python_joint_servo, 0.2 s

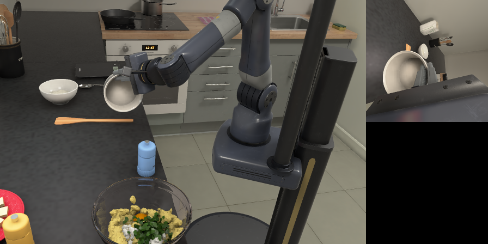R joints -56 22 96 -76 71 23, 472 245 276, 86 -36 -35, 33 -13 94, 7. Torso joints 533. Camera 64 1131 691, 19 -84 -51, -96 -26 8
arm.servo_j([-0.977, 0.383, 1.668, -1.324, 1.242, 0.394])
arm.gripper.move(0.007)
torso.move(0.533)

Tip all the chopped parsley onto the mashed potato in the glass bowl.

arm.servo_j([-0.827, 0.319, 1.696, -1.286, 1.085, 0.384])
arm.gripper.move(0.000)
